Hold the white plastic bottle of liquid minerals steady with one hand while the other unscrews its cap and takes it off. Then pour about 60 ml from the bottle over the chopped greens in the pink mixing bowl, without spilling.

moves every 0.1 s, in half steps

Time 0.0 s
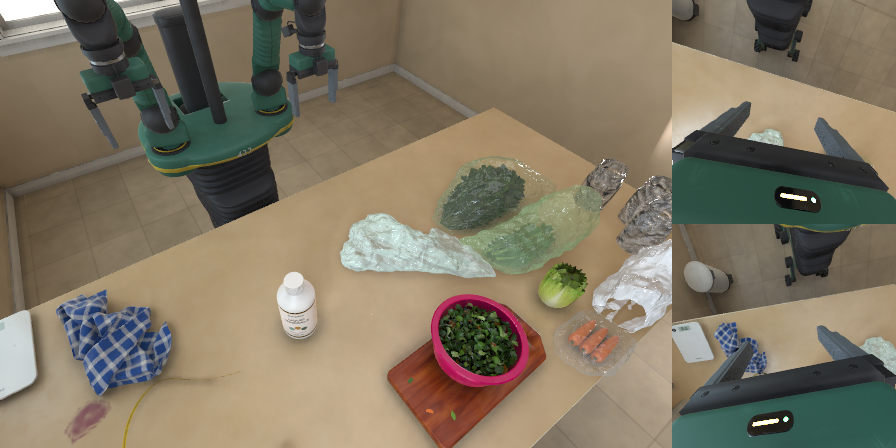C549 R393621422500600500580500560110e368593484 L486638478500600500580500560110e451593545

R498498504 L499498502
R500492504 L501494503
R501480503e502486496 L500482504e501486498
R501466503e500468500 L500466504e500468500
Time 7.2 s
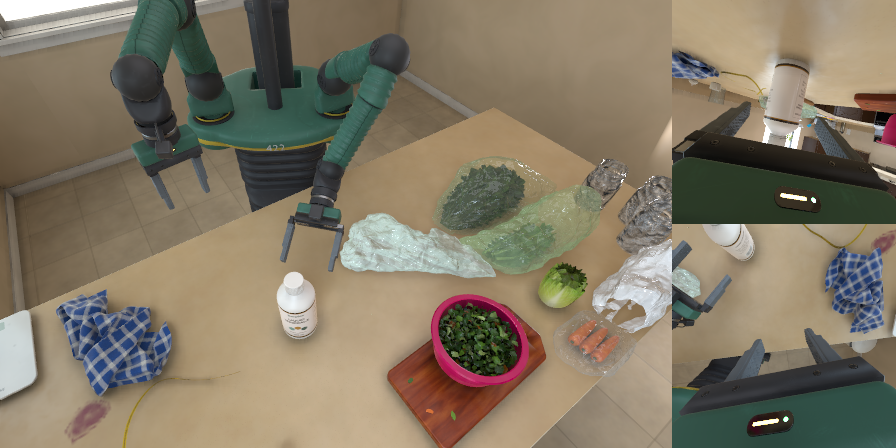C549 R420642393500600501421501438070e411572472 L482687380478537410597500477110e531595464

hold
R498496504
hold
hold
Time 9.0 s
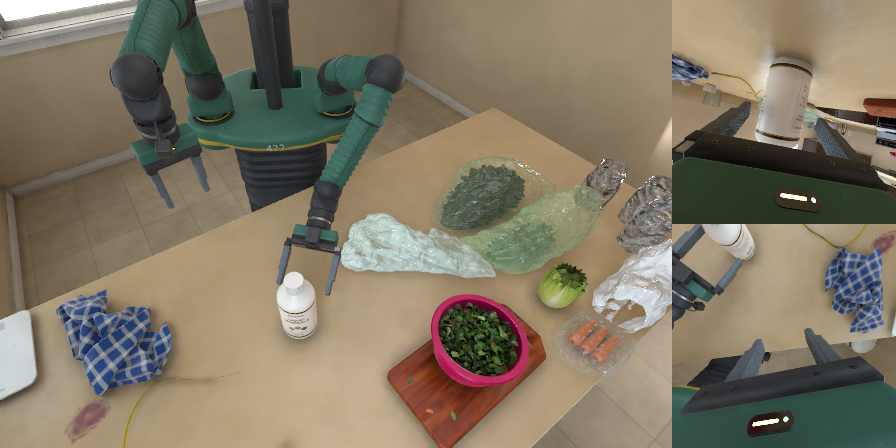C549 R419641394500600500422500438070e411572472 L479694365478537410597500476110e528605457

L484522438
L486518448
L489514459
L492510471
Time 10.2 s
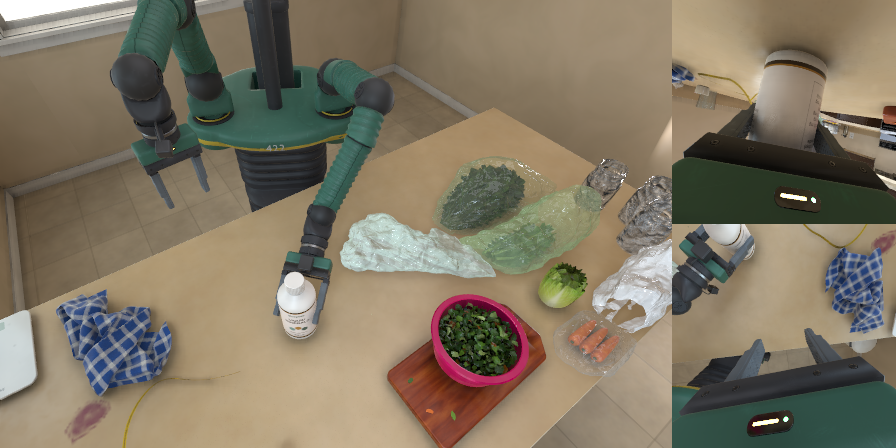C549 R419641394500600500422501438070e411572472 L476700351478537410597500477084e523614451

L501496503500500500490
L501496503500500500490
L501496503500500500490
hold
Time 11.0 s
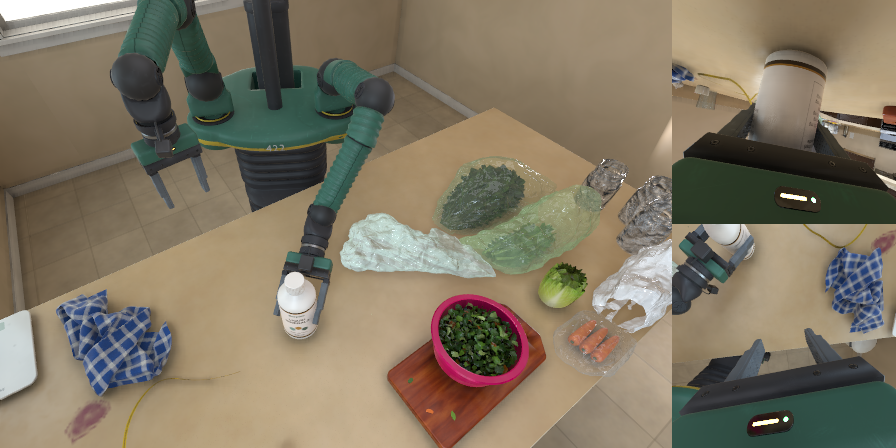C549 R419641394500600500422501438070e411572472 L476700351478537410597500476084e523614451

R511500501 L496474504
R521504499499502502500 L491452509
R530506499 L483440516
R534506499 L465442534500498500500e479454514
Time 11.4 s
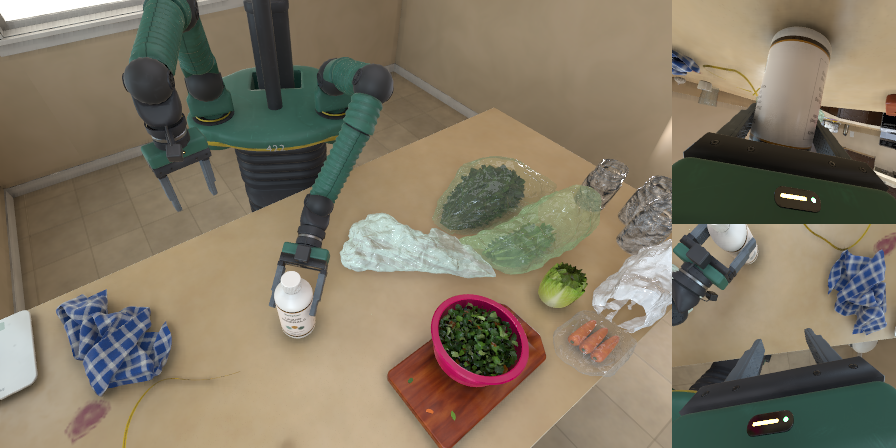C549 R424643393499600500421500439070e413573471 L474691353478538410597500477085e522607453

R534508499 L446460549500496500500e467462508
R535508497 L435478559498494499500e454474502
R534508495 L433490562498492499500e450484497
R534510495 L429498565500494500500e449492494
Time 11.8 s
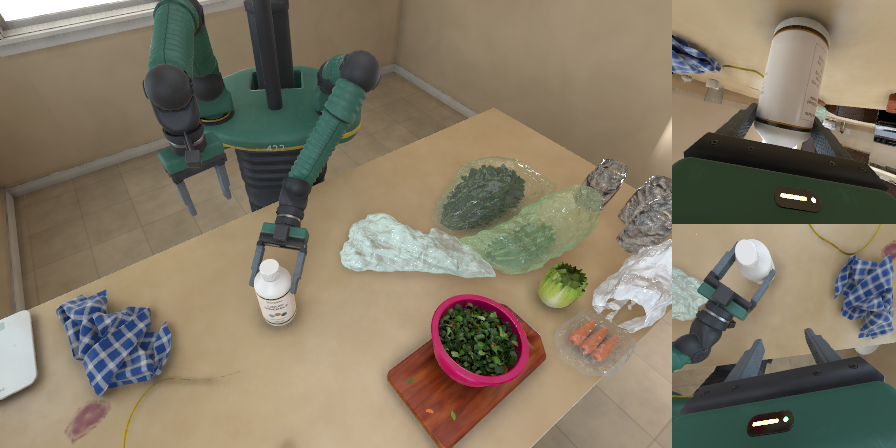C549 R432645391499600500421500439070e416575469 L461687365482537409598500481088e514600455

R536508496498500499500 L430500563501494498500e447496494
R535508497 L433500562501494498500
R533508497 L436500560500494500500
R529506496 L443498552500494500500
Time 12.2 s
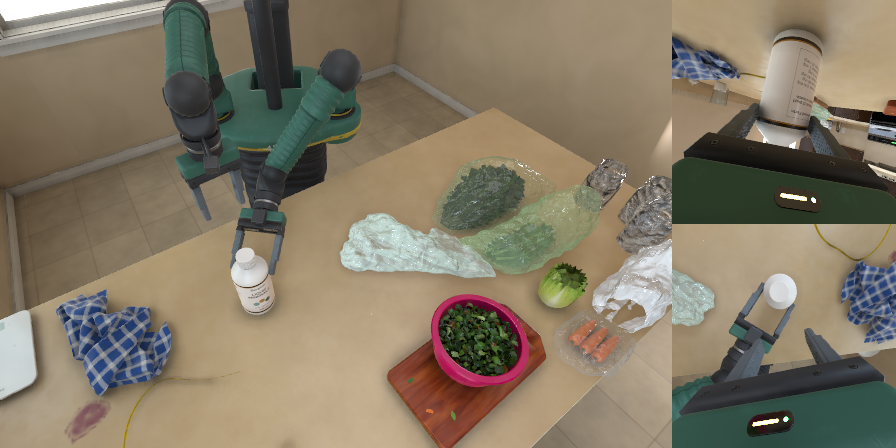C549 R439647390499600500421499439070e419577467 L447687377487537408599500485084e503599454

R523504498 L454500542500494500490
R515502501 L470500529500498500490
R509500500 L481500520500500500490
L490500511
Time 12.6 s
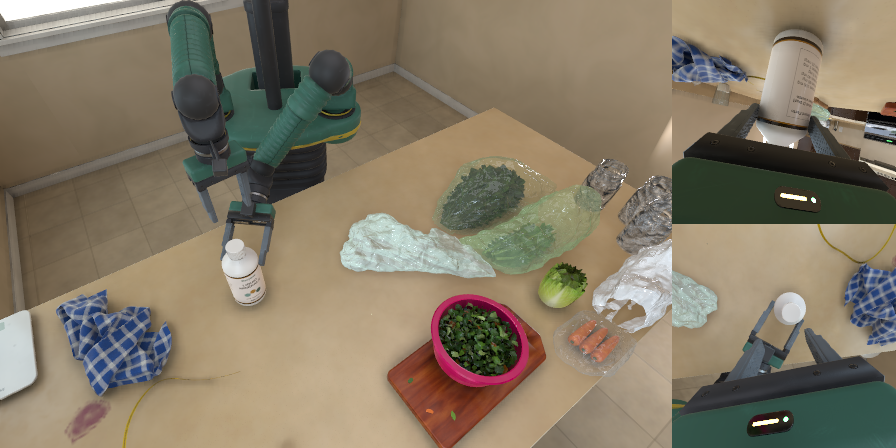C549 R442648390500600500421499439070e421579465 L442687383489537408599499487084e496600454

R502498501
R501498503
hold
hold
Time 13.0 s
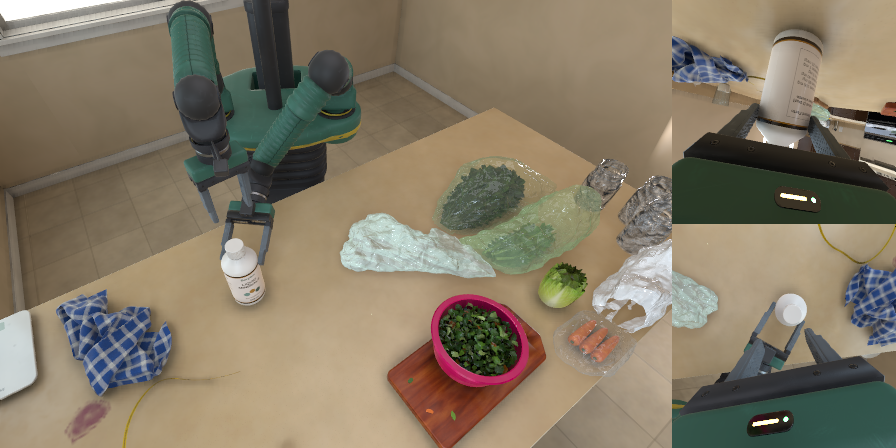C549 R442648390500600500421499439070e421579465 L441687383489537408599499487084e496600454

hold
hold
L499500502502500501526
hold
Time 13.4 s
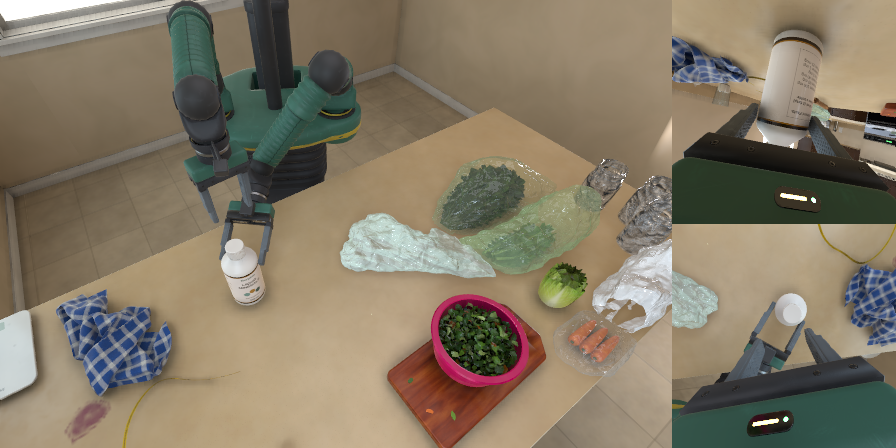C549 R442648390500600500421499439070e421579465 L441688383489538408599500488094e496600454

hold
hold
hold
hold
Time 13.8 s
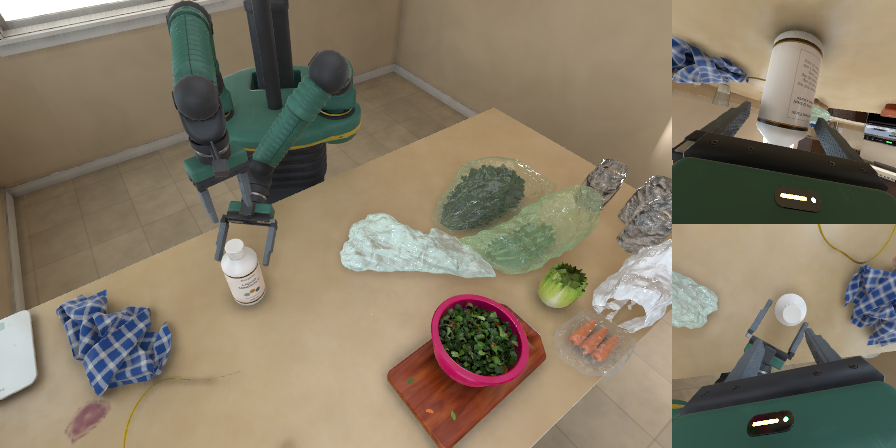C549 R442648389500600500421500439070e421579465 L441688383489538408599500487110e496600454

L501500498
L499510493
L498522486
L498532477
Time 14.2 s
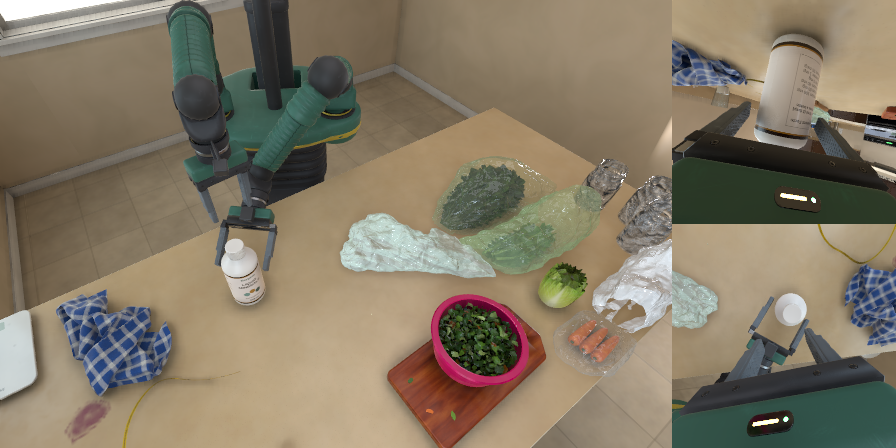C549 R442648390500600500421499439070e421579465 L441691380489538408599500488110e496602452

L500536473
L500538473
L499532479
L500522487
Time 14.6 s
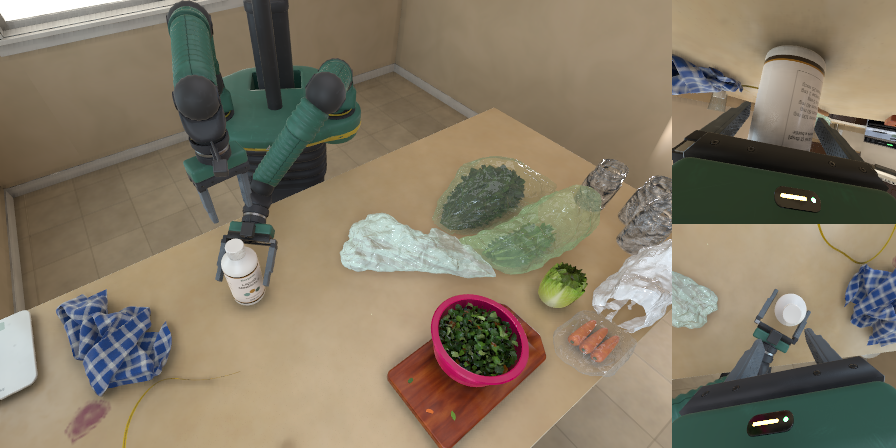C549 R442648389500600500421500439070e421579466 L441699374489538408599500488110e494610449

L498510495
hold
hold
L502496501500500500460
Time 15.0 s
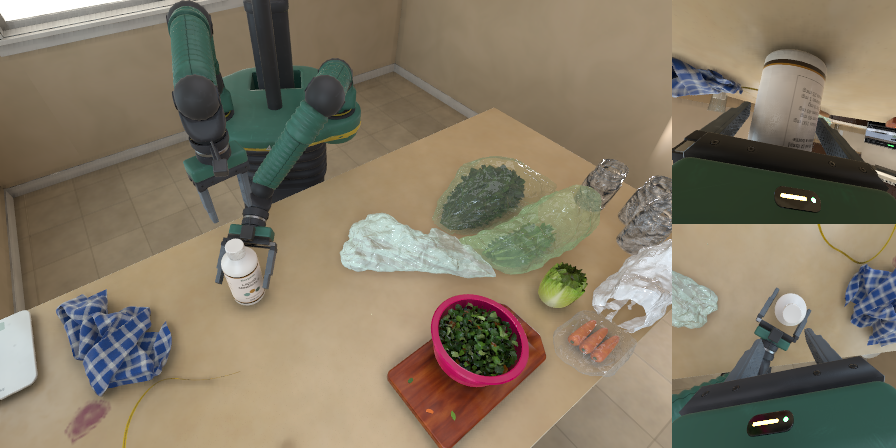C549 R442648389500600500421500439070e421579466 L441700374488538408599500487107e494611448

L502496501500500500460
L501496503500500500460
L501496503500500500460
L501498503500500500490
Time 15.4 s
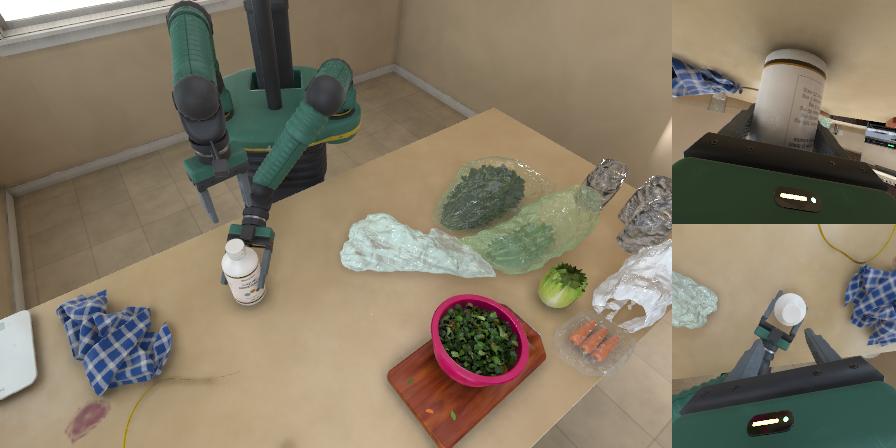C549 R442648389500600500421500439070e421579466 L441700374489538408599500487084e494611448

L501498503500500500490
L501498503500500500490
hold
hold
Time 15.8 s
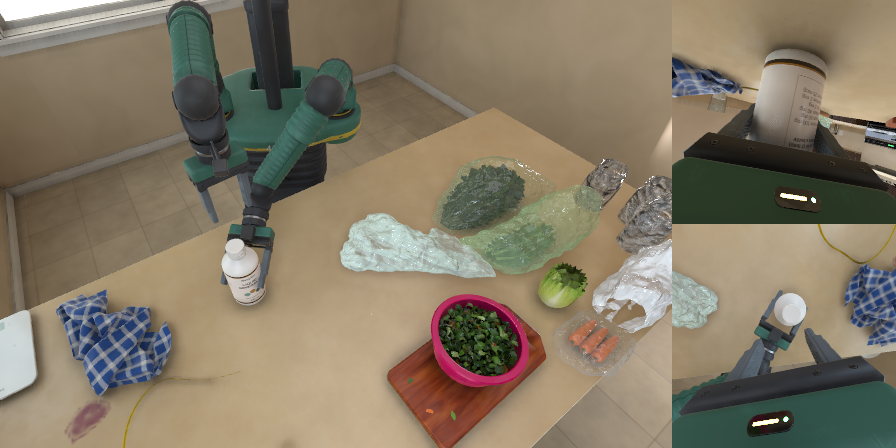C549 R442648389500600500421500439070e421579466 L441700374489538408599500487084e494611448

hold
hold
L501490503e507502499
L501482503
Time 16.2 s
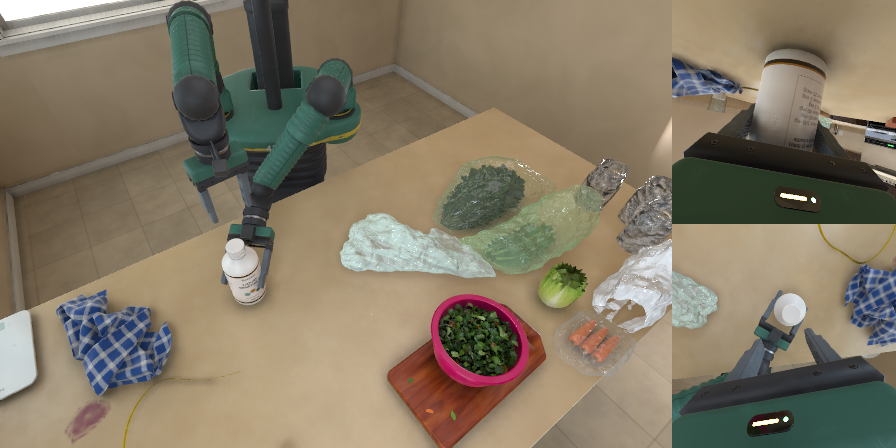C549 R442649389500600500421500439070e421579465 L441700374489538408599500488084e494612448

L501464503
L499448506
L501442516
L502444528
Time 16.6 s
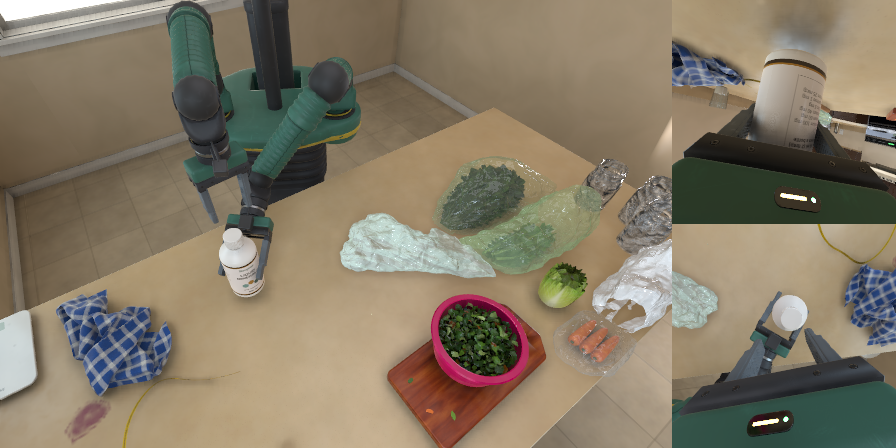C549 R442648389500600500421500439070e421579466 L441690376488538408599500487084e496604451

L503462535
L502482537
L501494530
L499496520
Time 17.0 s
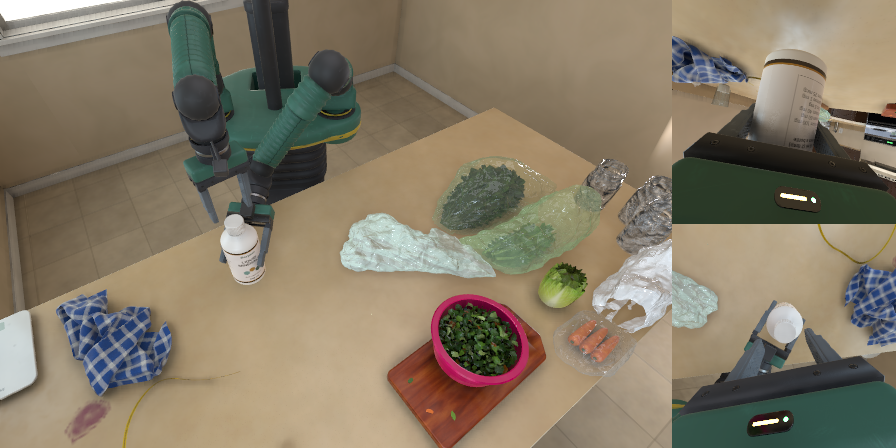C549 R442648389500600500421500439070e421579466 L441688382488538408599500487084e496599454

hold
hold
hold
R500506504
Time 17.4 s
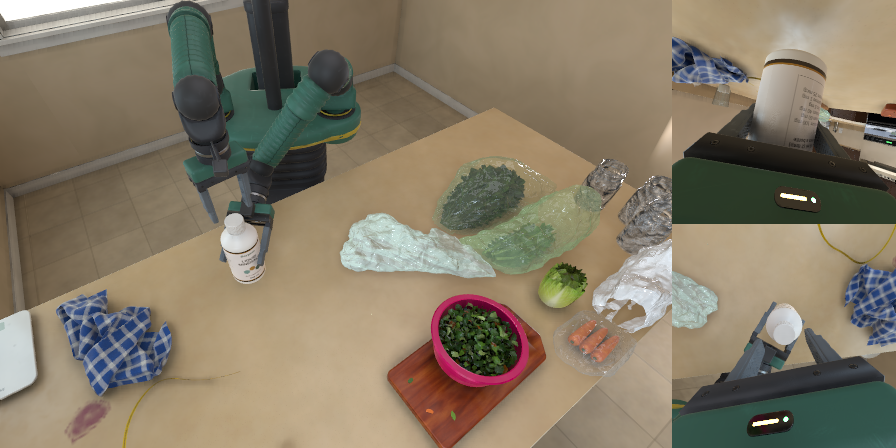C549 R442649389500600500421500439070e421579466 L441688382489538408599500487084e496599454

R500516504
R501528503 L500494504
R499534502
R499534502
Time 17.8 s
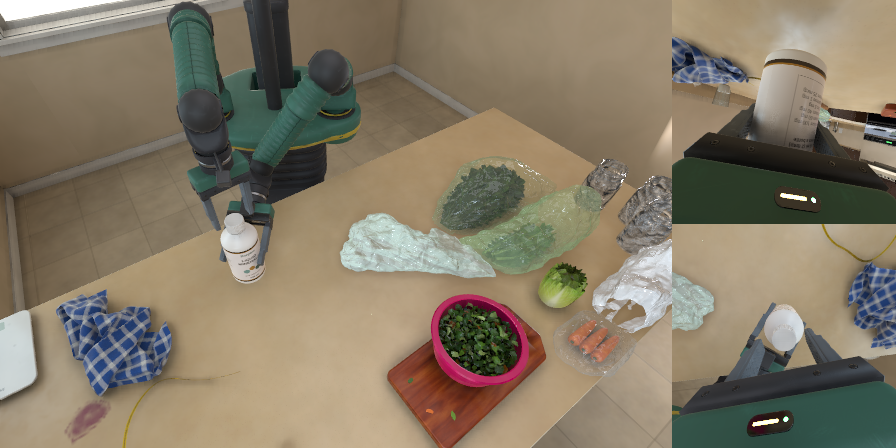C549 R442655389500600500421500439070e421579465 L441688383489538408599500487084e496599454

R501530503 L501496503
R501520503
R500510504
R500502504
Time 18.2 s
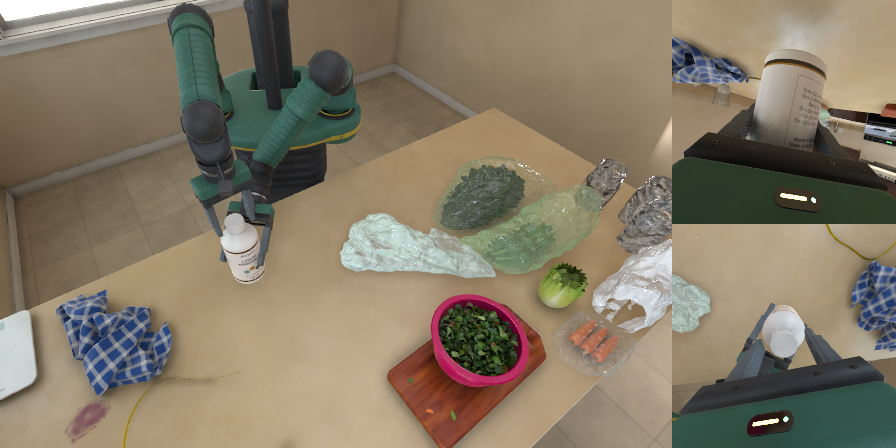C549 R442660389500600500421500439070e421580465 L441688382489538408599500487084e496599454

hold
hold
R501496503500500500460
R501496503500500500460
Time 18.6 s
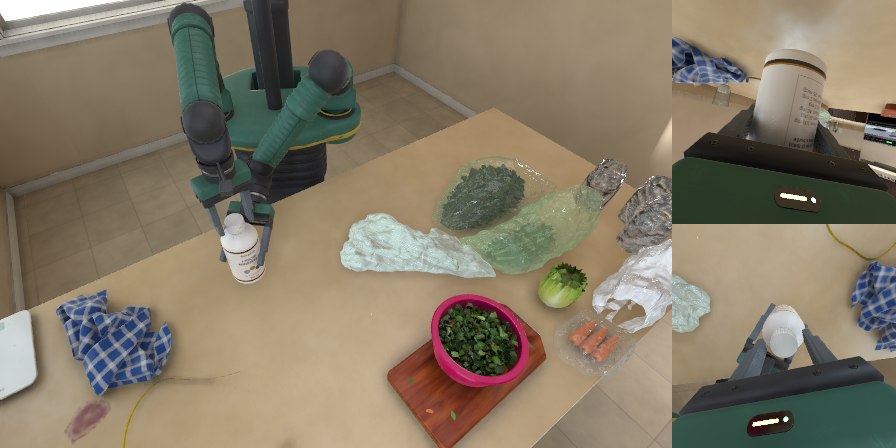C549 R442660389500600500421500439056e421580465 L441688382489538408599500487084e496599454

R500498504500500500460
R500498504500500500460
R500496504500500500490
R500496504500500500490
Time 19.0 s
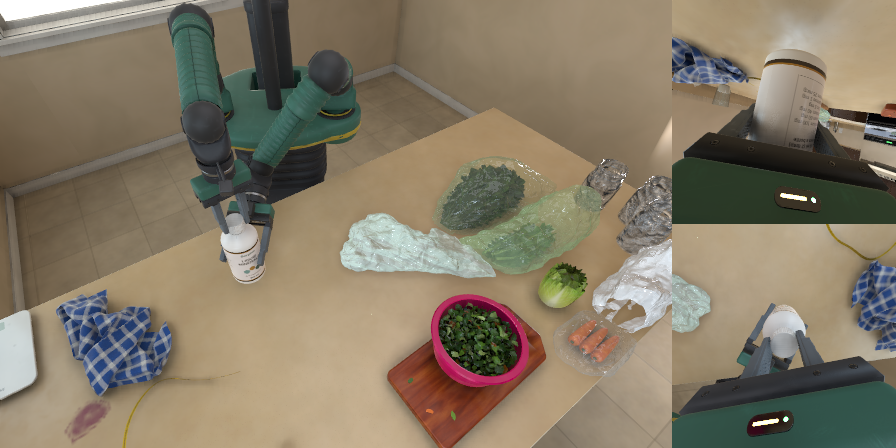C549 R442660389500600500421500439041e421580465 L441688383489538408599500487084e496599454

R500496504500500500490
hold
hold
hold
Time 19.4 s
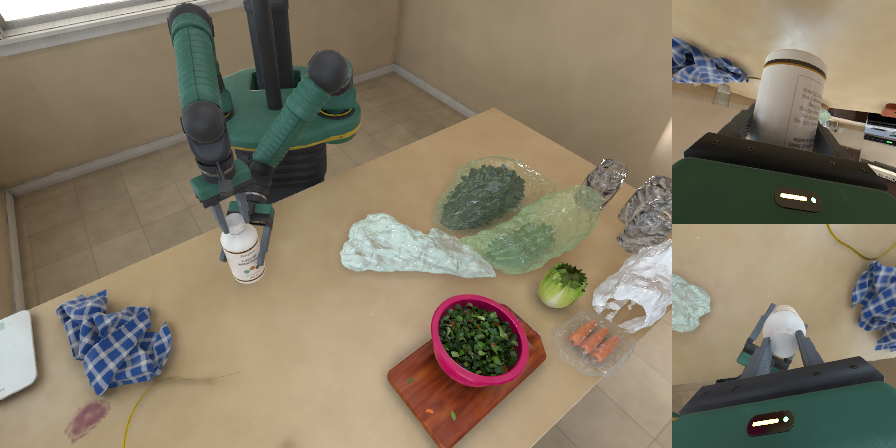C549 R442660389500600500421500439041e421580465 L441688383488538408599500487084e496599454

hold
hold
hold
hold
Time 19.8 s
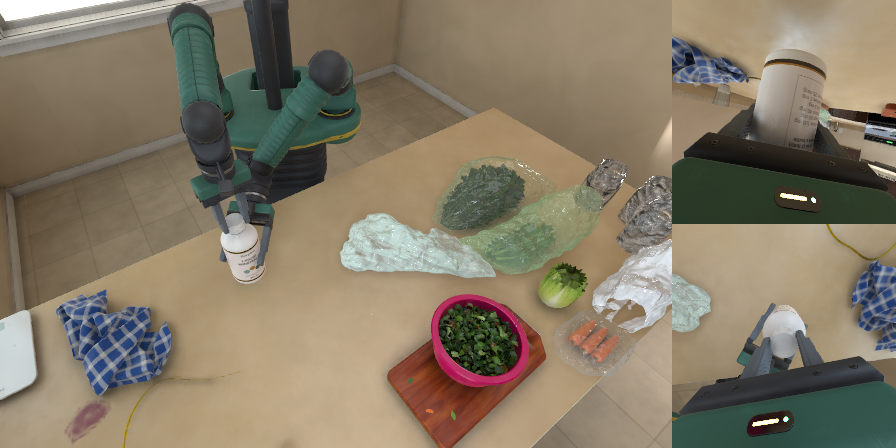C549 R442660389500600500421500439041e421580465 L441688383488538408599500487084e496599454

hold
R500498504500454500500
R500498504500408500500
R500496504499384502500
